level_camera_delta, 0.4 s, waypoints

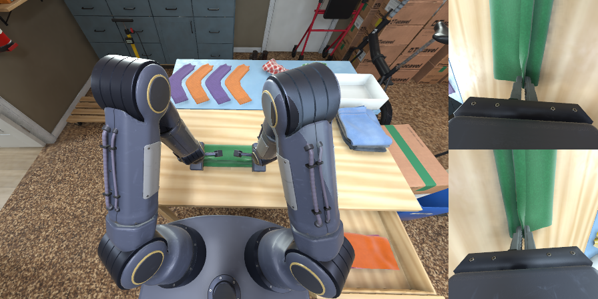R 137 695 389, 1 92 40, 3 -40 92, 4. L -105 697 397, 1 91 41, -3 41 -91, 6. Base. Camera 1528, 0 84 54, 100 0 0

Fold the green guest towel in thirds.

R499498498496500500513 L500497498495500500511 B500500500
